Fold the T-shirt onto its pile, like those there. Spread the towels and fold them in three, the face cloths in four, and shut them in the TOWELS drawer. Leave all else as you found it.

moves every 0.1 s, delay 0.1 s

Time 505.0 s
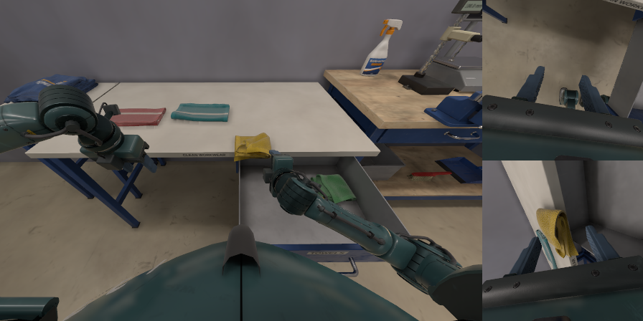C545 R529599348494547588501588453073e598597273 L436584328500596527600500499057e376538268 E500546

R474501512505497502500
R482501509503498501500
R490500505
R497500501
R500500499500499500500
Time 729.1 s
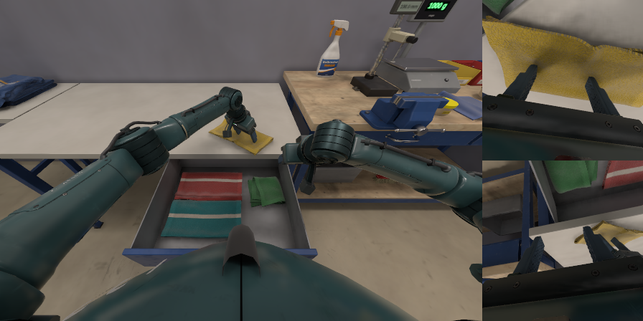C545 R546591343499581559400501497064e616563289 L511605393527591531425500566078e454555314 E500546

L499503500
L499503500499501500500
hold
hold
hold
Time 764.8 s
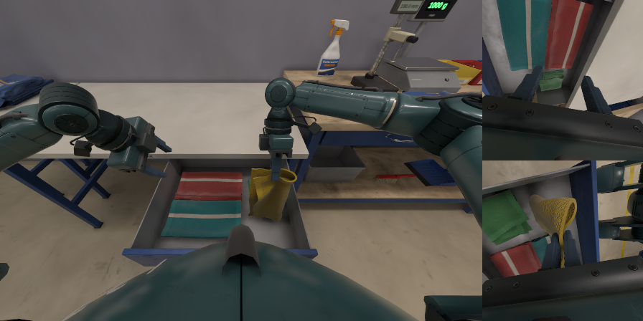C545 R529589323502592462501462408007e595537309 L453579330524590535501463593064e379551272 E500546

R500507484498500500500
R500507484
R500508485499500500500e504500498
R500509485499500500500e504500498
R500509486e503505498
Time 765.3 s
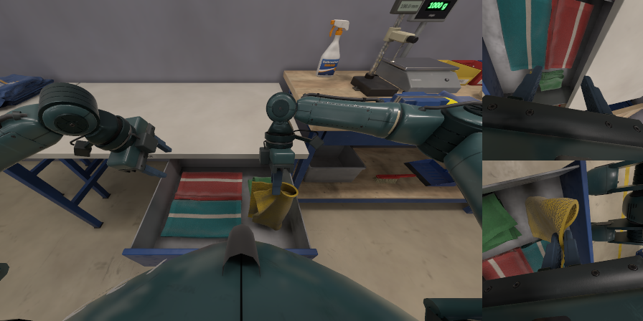C545 R529594314502591459500459409007e597540308 L454579330524590535501463593064e379551272 E500546

R500509486498500500500e503508498
R500510486e503507498
R500511486e503507498
R500511487499500500500e501505499
R501512489
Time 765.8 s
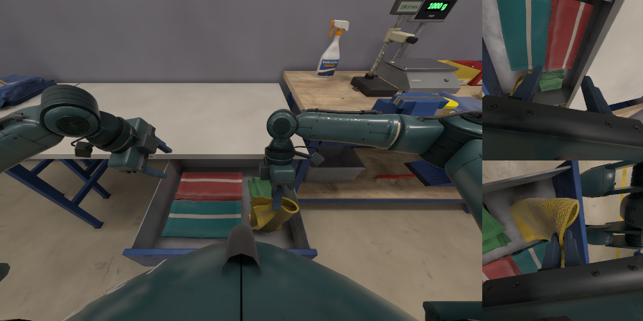C545 R529599307502591458500458409007e599543307 L453580330524590535501463593064e379551272 E500546

R500512490499500499500
R500511492
R500509494499499499500
R500506496
R500503498
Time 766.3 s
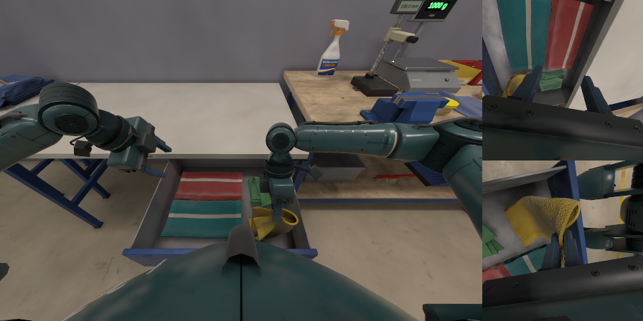C545 R529605302503590457500457410007e599545307 L453579330524590535501463593064e379551272 E500546

hold
R500500500
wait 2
R500499500
R500496501
R500491503501500500500
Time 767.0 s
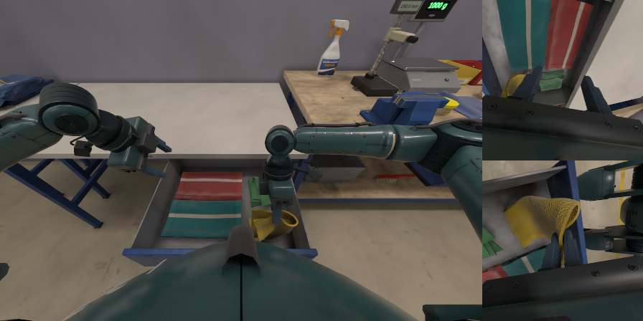C545 R529605301504590457500457410007e599546307 L453579330524590535501463593064e379551272 E500546

R500486506
R501482507502500500500
R501479509502500500500
R500477511502500500500
R500476512502500500500
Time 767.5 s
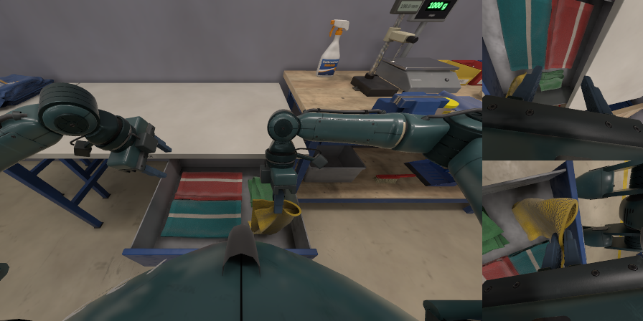C545 R529596305503592460500460408007e599542307 L453579330524590535501463593064e379551272 E500546

R500477513503500500500
R501478514503500500500
R501478515503500500500
R501479515503500500500e497485501
R500479516503500500500
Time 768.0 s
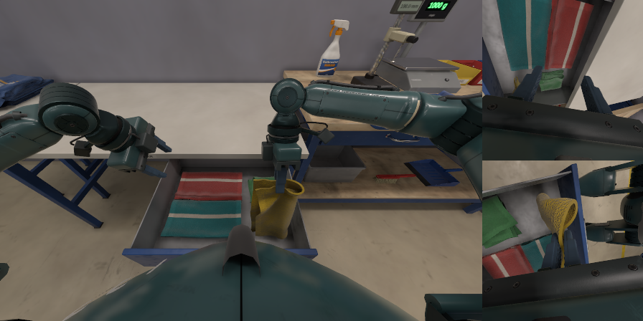C545 R529584313503594465500465406007e599535307 L453579330524590535501463593064e379551272 E500546

R501480518503500500500
R501482520503500500500
R501485522504500500500
R500489524504500500500
R501492526503500499500
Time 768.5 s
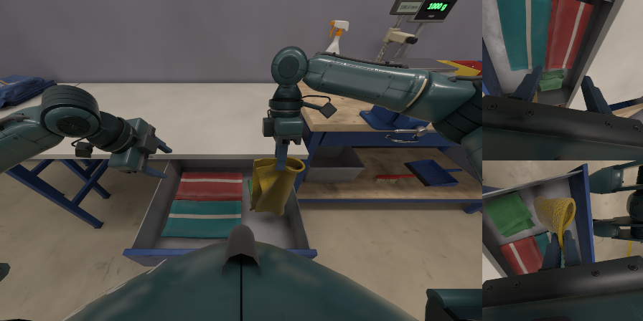C545 R530575323503595470500470404007e596530308 L453580330524590535501463593064e379551272 E500546

R500493526503500499500
R500495526e490493503
R501496527502500499500e488489503
R500497528502500499500e486487503
R500498528503500499500e485490504
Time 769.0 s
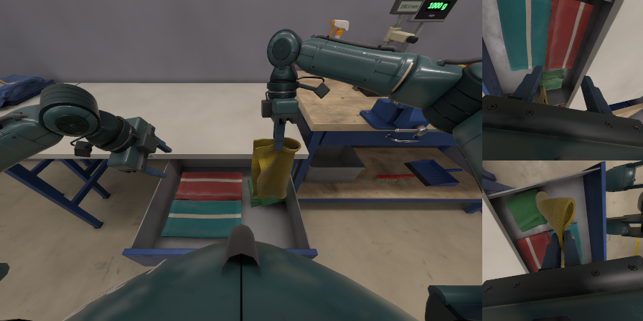C545 R530571338505596474500474404007e591526310 L453579330524590535501463593064e379551272 E500546

R500500527e486496504
R500501527
R500502527501500500500
R500503526502500501500
R500503524
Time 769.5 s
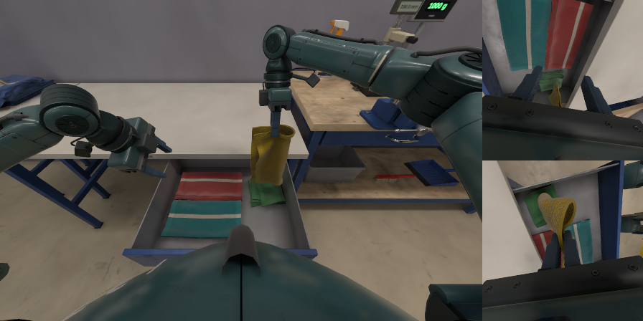C545 R530572352505597476499476403007e582524313 L454579330524590535501463593064e379551272 E500546

R499503522
R499503518
R500503512
R500502506
hold
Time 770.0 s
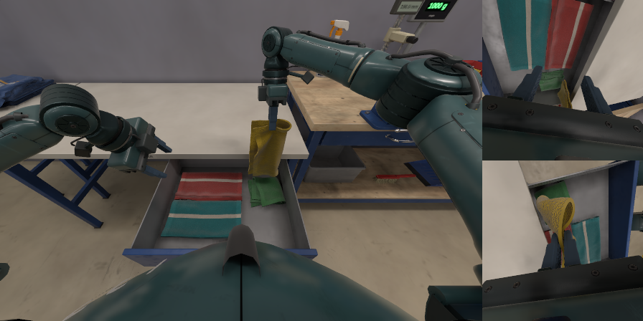C545 R530573361505597477500477403007e574526314 L453580330524590535501463593064e379551272 E500546

hold
R501499500501500500500
hold
hold
hold
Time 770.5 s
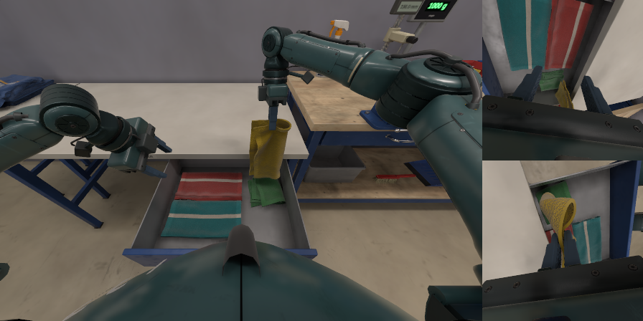C545 R530573361505597477500477403007e574526315 L453579330524590535501463593064e379551272 E500546

hold
hold
hold
hold
hold
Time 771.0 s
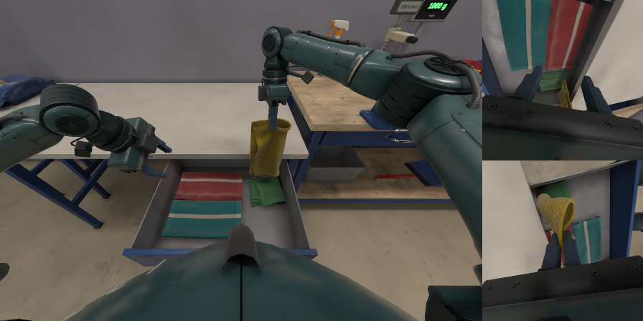C545 R530573361505597477500477403007e574526315 L453579330524590535501463593064e379551272 E500546

hold
hold
hold
hold
hold
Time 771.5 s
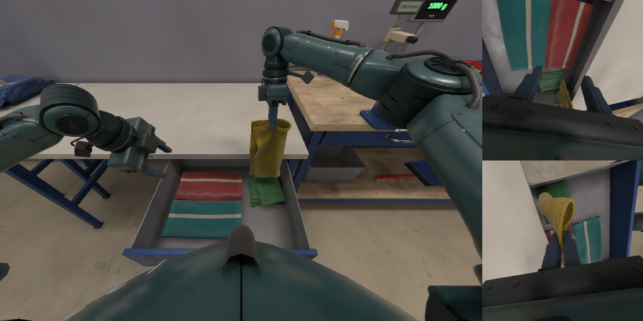C545 R530573361505597477500477403007e574526315 L453579330524590535501463593064e379551272 E500546

hold
hold
hold
hold
hold
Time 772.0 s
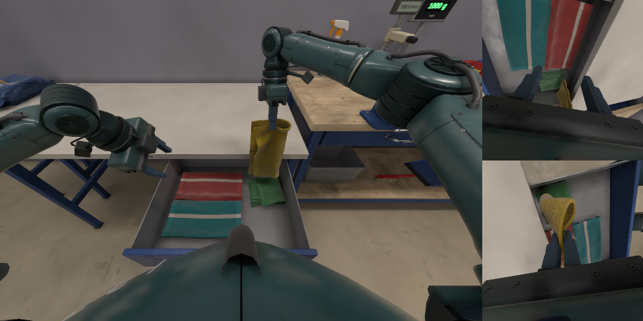C545 R530573361505597477500477403007e574526315 L453579330524590535501463593064e379551272 E500546

R499502498
R499505497
R500507494499500499500
R500509492498500499500
R499510490498500500500
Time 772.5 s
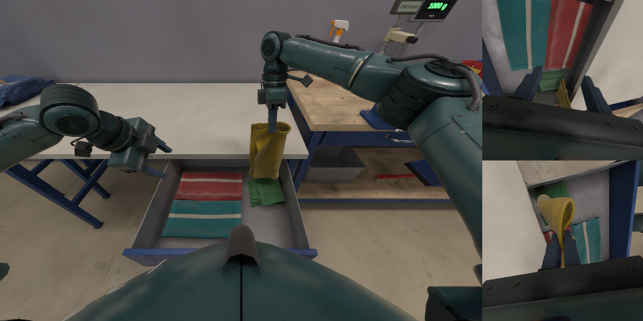C545 R530575359505597476500476403007e575527314 L453579330524590535501463593064e379551272 E500546

R500510488498500500500e508502499
R500509487498500500500
R500508486498500501500
R500508485498500501500
R500507485497500501500
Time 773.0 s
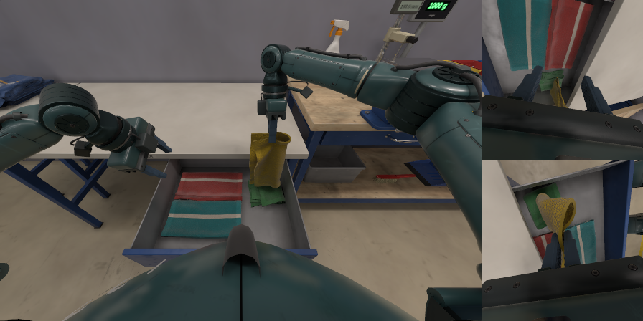C545 R530580353505596473500473404007e579528314 L453579330524590535501463593064e379551272 E500546

R500507485
R500507486498500501500
R500507486497500501500
R500508485
R500508485498500500500
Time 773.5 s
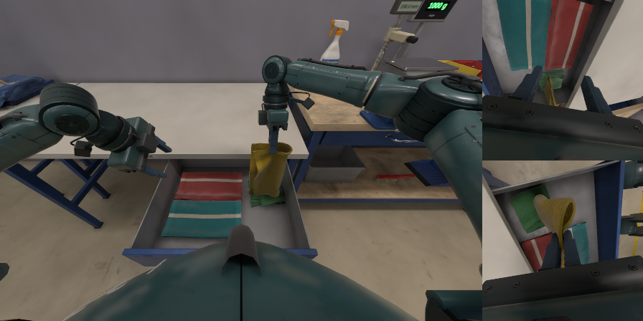C545 R530584345503595469500469405007e584531313 L453579330524590535501463593064e379551272 E500546

R501508486498501501500
R500508486498501501500
R500508486498500501500e507503498
R500508486498500500500e506502498
R500509486498500500500e507502497
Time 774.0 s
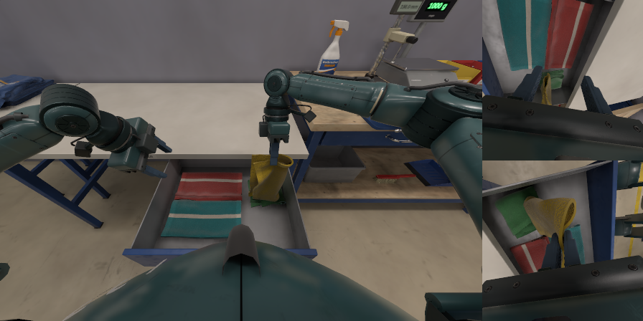C545 R530589337502594466500466406007e589535312 L453580330524590535501463593064e379551272 E500546

R500509486498500500500
R500507486498500500500
R500507486498500500500
R500508486498500500500
R501508486
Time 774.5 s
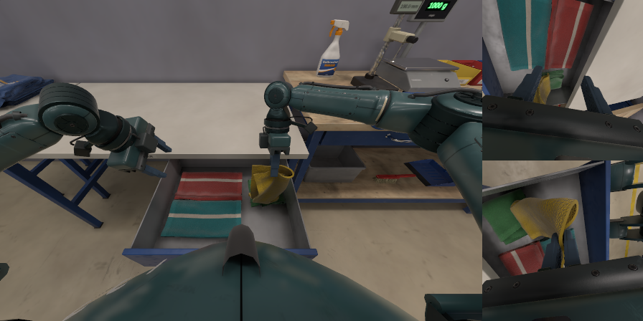C545 R530593330502593463500463407007e592536310 L453579330524590535501463593064e379551272 E500546

R501508486498500500500
R500507487
R500507488
R500505491499500500500
R500503494
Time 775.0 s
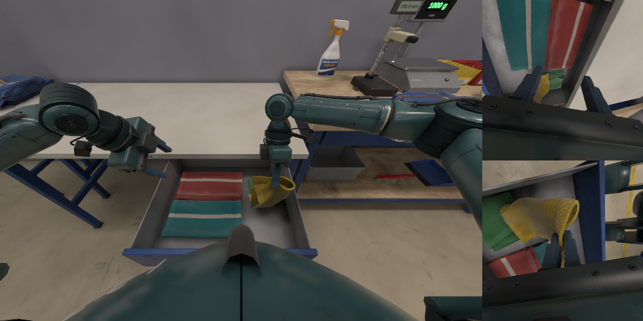C545 R530597323502592461500461408007e595538309 L453579330524590535501463593064e379551272 E500546

R500502497
hold
hold
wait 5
R500501498
R500502496
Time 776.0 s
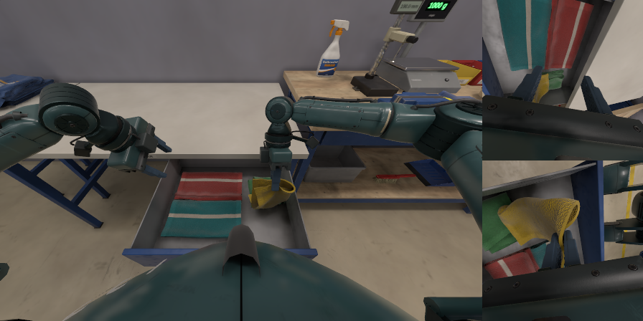C545 R530598322502592461500461408007e595539309 L453579330524590535501463593064e379551272 E500546

R500504494
R500506492
R500507491
R501507490
R501507489
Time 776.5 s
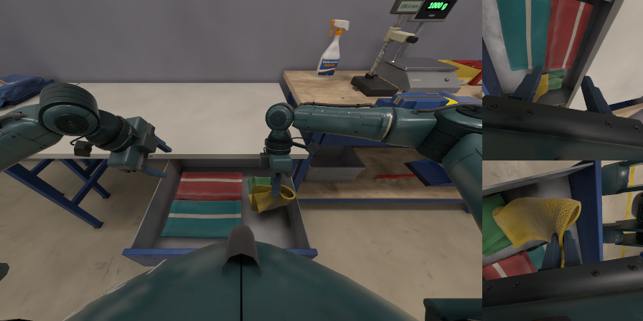C545 R530601318502592461500461408007e596540308 L453579330524590535501463593064e379551272 E500546

R500507489
R500507490e504501498
R500507489e504500498
R500506489
R501506489
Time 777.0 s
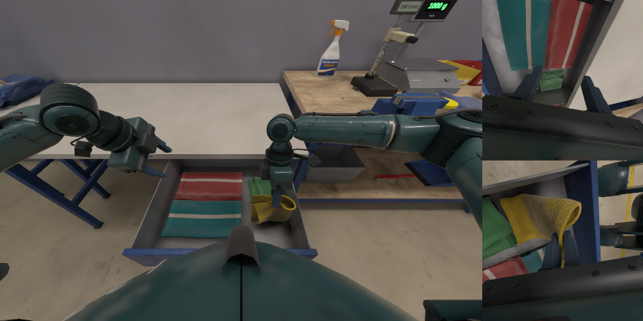C545 R530605312502592461500461408007e598542307 L453580330524590535501463593064e379551272 E500546

R501506489
R500506489
R500506488501500500500
R500506489
R500506489
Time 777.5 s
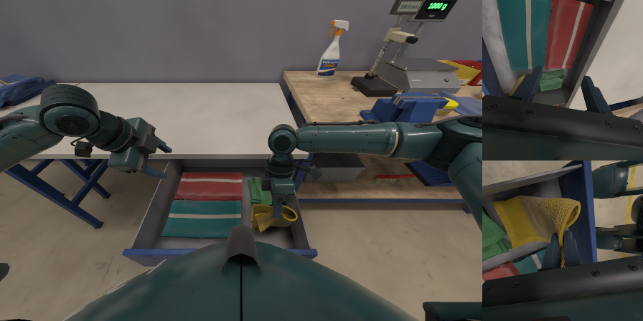C545 R530608306502592462500462407007e600544306 L453580330524590535501463593064e379551272 E500546

R501506489500500500500
R501506488501500500500
R501506488
R500505490
R500504492500500499500
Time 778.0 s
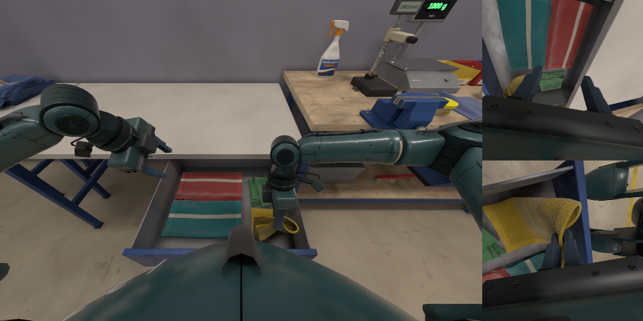C545 R531612300502593463500463407007e602546305 L453580330524590535501463593064e379551272 E500546

R500504493
R500503495501499499500
hold
R500500499500500500500
hold
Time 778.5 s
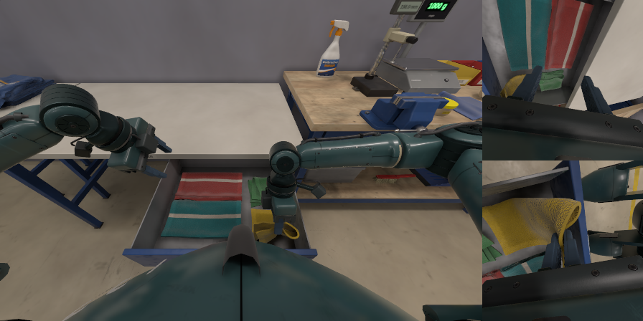C545 R531613297504593464500464407007e601546305 L453580330524590535501463593064e379551272 E500546

hold
hold
hold
hold
hold
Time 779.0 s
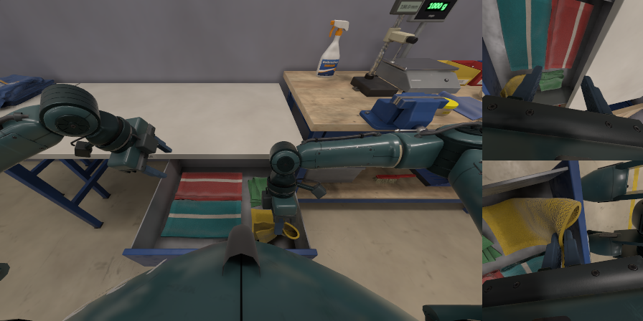C545 R531613297503593464500464407007e602546305 L453580330524590535501463593064e379551272 E500546

hold
R500502500499500500500
R500505500498500499500
R501508500497500499500
R501509501496500499500
R500510502495499499500
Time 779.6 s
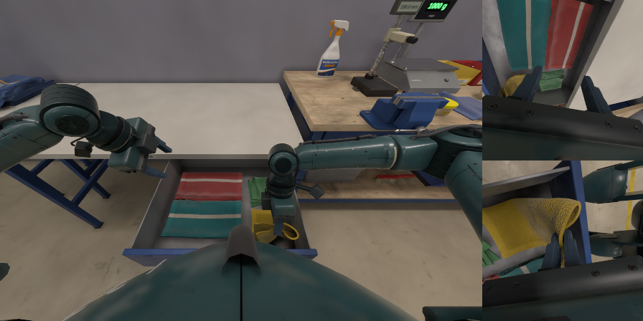C545 R531616297504592461500461408007e601548305 L453580330524590535501463593064e379551272 E500546

R500511503494499499500e493506503
R500511504494499499500e493505503
R500510506495500499500e493504503
R500509508495500499500e492506503
R500508510496499499500
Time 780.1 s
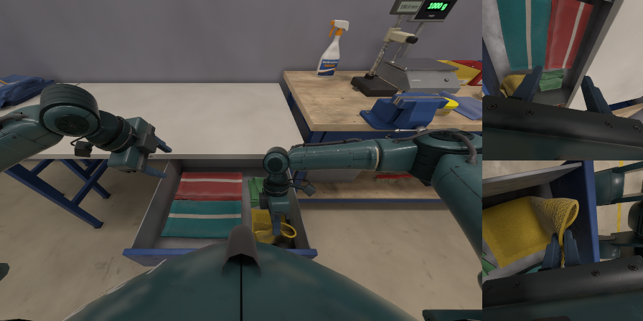C545 R531621299506588452500452412007e597551307 L453579330524590535501463593064e379551272 E500546

R500507510496499499500
R500507510496499499500
R500507511497499499500
R500507511498500499500
R500508510498500499500
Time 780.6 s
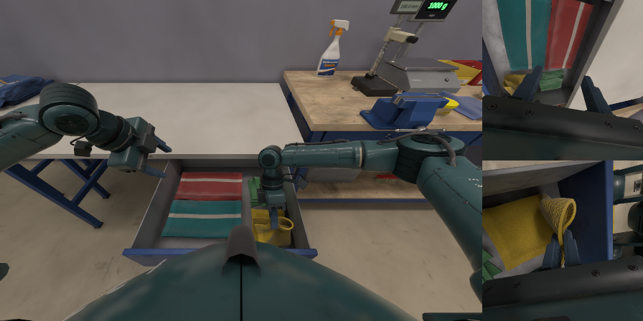C545 R531625305509584446500446416007e593554308 L453579330524590535501463593064e379551272 E500546

R501508510498500499500
R501507511498499500500
R500507511498499500500
R500507511
R500508511
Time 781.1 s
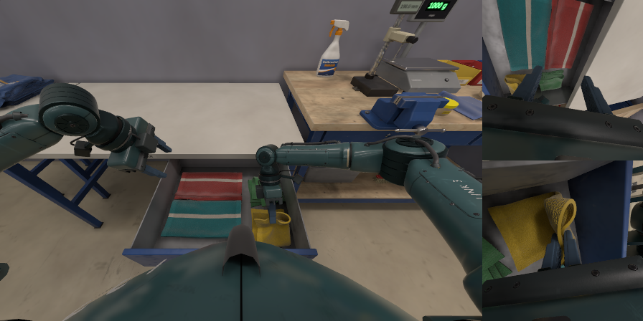C545 R531629311510582443500443418007e588557309 L453579330524590535501463593064e379551272 E500546

R500508511
R500509510499500499500
R500509510
R500509510500500500500
R500509510
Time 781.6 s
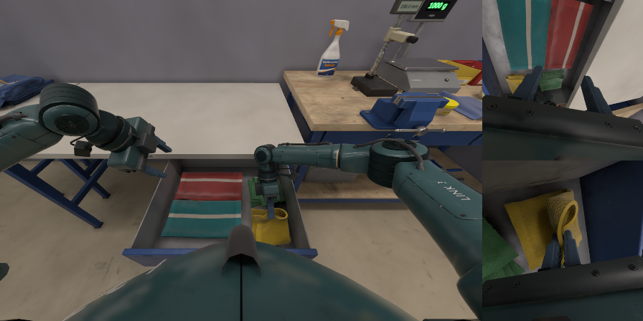C545 R532634316511581443500442418007e584559310 L453579330524590535501463593064e379551272 E500546

R500509509
R500509509
R499508508
R499507506
R500505504
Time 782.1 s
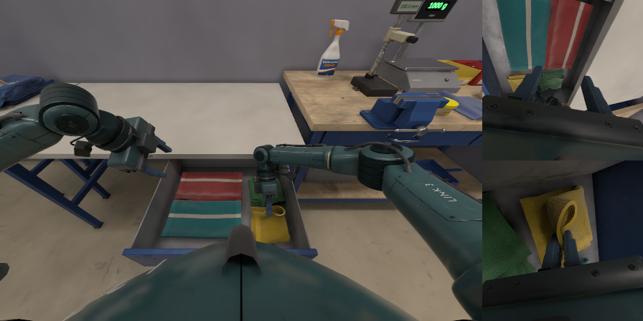C545 R531638321511581443500443418007e580562310 L453579330524590535501463593064e379551272 E500546

hold
R500501501
hold
R500500500
hold
R500500500500500500506
hold
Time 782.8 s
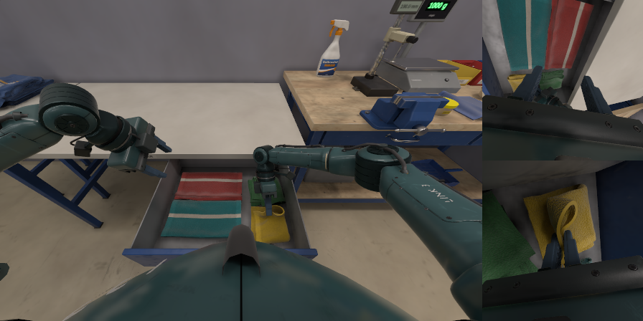C545 R531639322511581443500443418007e579563310 L453579330524590535501463593064e379551272 E500546

R500500500500500500511
hold
R500500501500500501515
hold
R500500503501500500513e499496501
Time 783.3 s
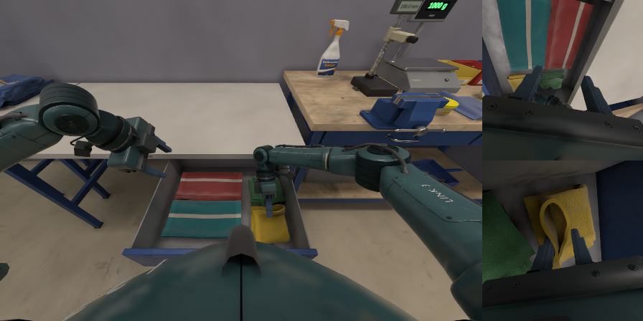C545 R531639322510582443500443418032e579563310 L453579330524590535501463593064e379551272 E500546

R500497508503501500500e500493502
R500494513505501500500e500491503
R500490516507501501500
R500485516509500502500
R500482514510501502500
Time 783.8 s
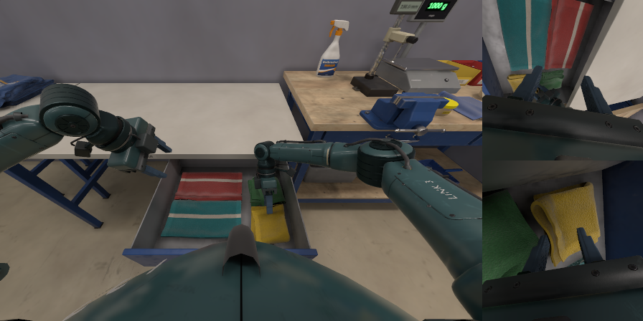C545 R531637327509585449500448414045e579559311 L453579330524590535501463593064e379551272 E500546

R500481510510501501503
R500479508511501501500
R500478506512501502500
R499479504512500502500
R499479502511500501500
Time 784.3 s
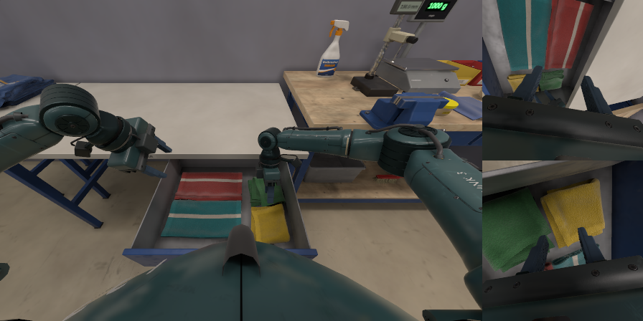C545 R531626332506594467500467406048e588551311 L453579330524590535501463593064e379551272 E500546

R499478500511501501500
R498478500511501502500e514482496
R498479499511500502500
R497479499511500502500
R497481499510500502500
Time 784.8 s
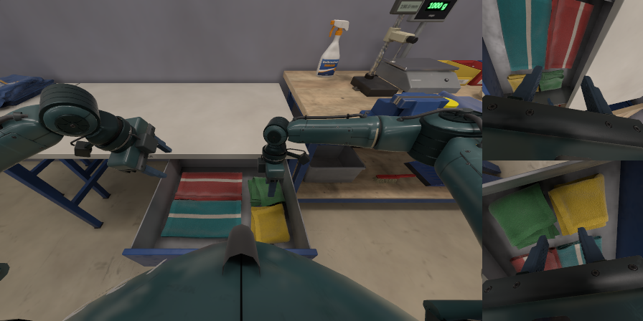C545 R530614333502599488500488401048e595542309 L453579330524590535501463593064e379551272 E500546

R497482499508500501500
R497486499506500501500
R498490500505500501500
hold
R500499500
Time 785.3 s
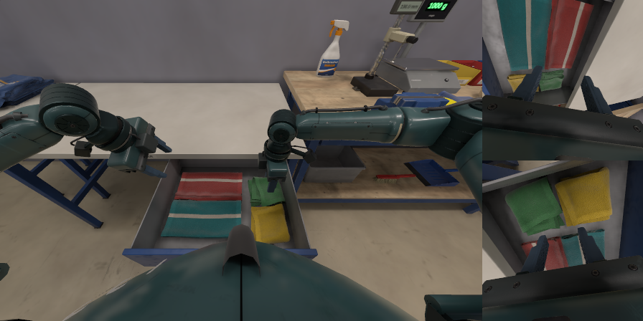C545 R529606333500600503500503400048e599537307 L453579330524590535501463593064e379551272 E500546

hold
hold
B498502500
B492506500
B484513500
B476520500
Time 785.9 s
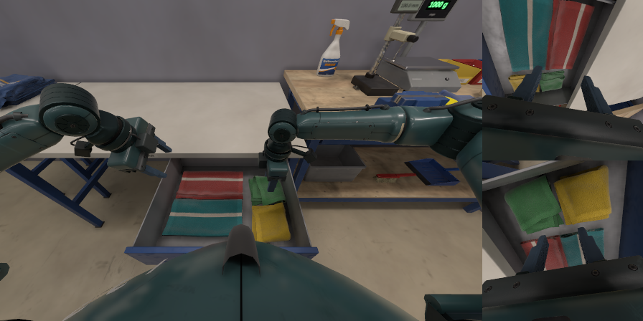C545 R529606332500600503500503400048e599537308 L453579330524590535501464593064e380551272 E500546

B468526500
B463530500
B459533500
B458534500
B459533500
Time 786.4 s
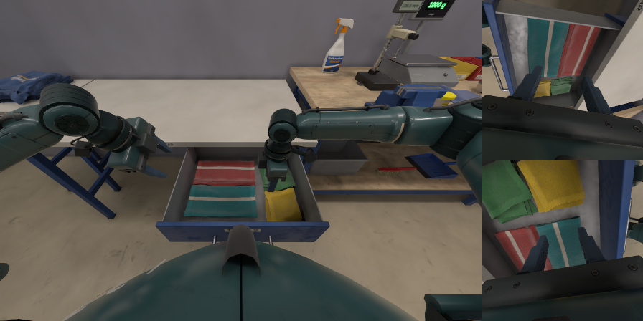C545 R529606333500600503500503400048e601537310 L454579330524590535501463593064e381551274 E500546

B461532500
B464529500
B470524500
B477519500
B485512500
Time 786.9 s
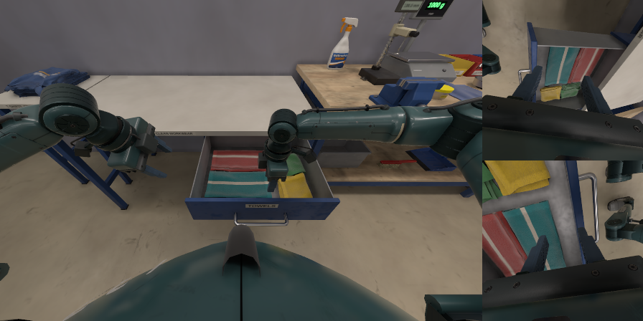C545 R529606333500600503500503400048e600537309 L454579330524590536501463593064e380551273 E500546

hold
hold
hold
hold
hold
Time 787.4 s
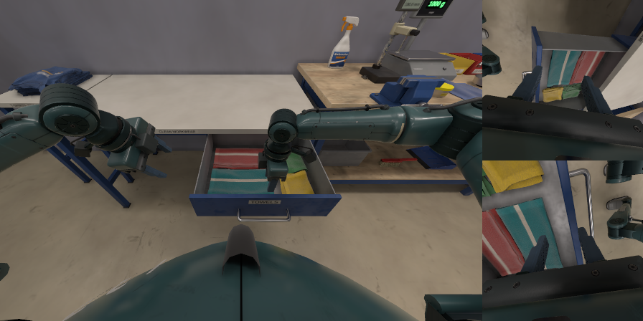C545 R529606332500600503500503400048e599537307 L453579330524590535501463593064e379551272 E500546

hold
hold
R502500495
R504500489
R507501482501500500500
R509502477502500500497
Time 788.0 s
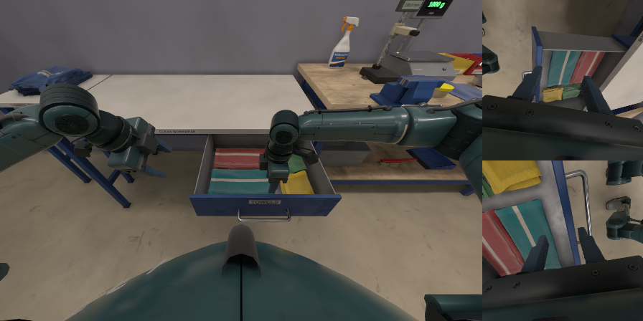C545 R529606330500600503500503400048e600537306 L453579330524590535501463593064e379551272 E500546

R510504474503500500500
R511505472504500500500
R512508471505500500497
R512511473507501499494
R510517478510501499500
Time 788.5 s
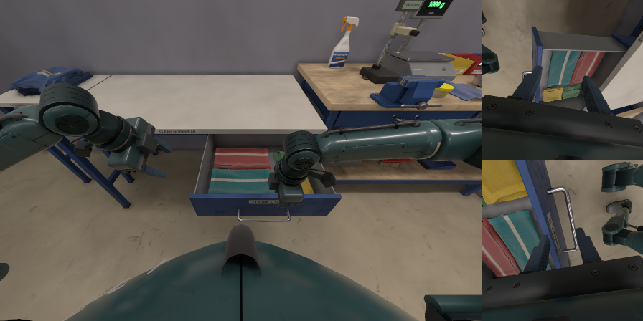C545 R535608316499599510500510401042e608538301 L454579330524590535501463593064e379551272 E500546

R508522482513500500500
R507525486514500500500e502518497
R506526490515500500500e498520499
R503524494517500500500
R501520498517500500497
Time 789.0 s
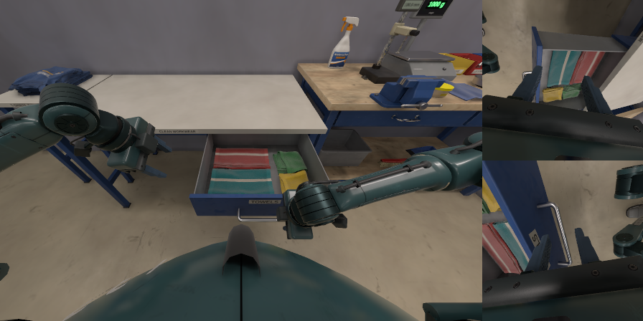C545 R539620307500594533500533406039e611546299 L453579330524590535501463593064e379551272 E500546

R500518500517500500500
R500517501517500500500
R500516502518500500500
R500513503518500500500e492530494
R500510503516500500500e496530489
